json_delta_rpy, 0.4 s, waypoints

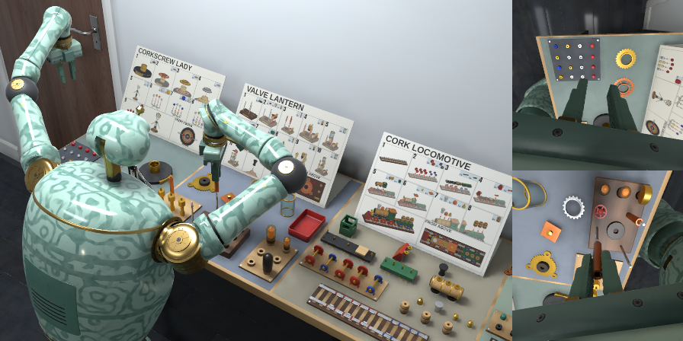R 448 -96 203, 0 0 -100, -91 -41 0, 12. L 516 579 284, -1 0 -100, 97 -26 -1, 28. Base. Camera -683 -953 1299, 67 43 -60, 55 -84 2

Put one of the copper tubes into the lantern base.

{"right": {"position": {"x": 0.1, "y": 1.0, "z": -60.2}, "grip": 0.00}, "left": {"position": {"x": 0.1, "y": 0.0, "z": -0.2}}}
